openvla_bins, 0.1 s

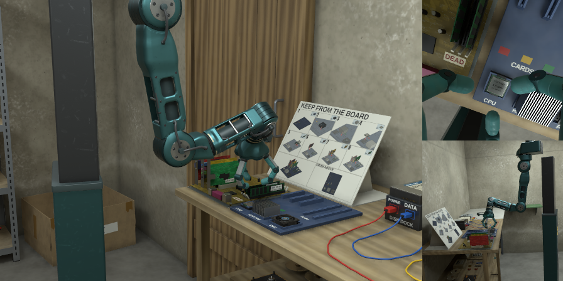R 122 130 1592, 4 94 35, 38 31 -87, 49, tips 0 -33 137, 28 16 137, -28 16 137. Base. Camera 522, 0 -98 -21

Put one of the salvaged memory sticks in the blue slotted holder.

130 124 132 138 139 128 85 128 128 128 128 128 128 128 128 128 128 128 128
